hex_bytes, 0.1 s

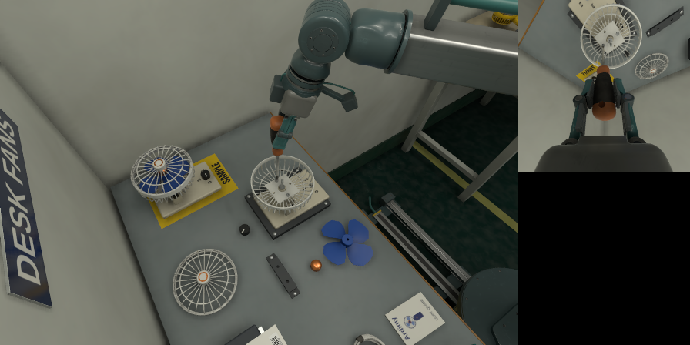R 26 460 416, -26 97 0, -7 -1 -100, 32. Base. Camera 1518, -3 82 57, 100 4 0

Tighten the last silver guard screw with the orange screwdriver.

7FB7F180575480A579FFF800800800
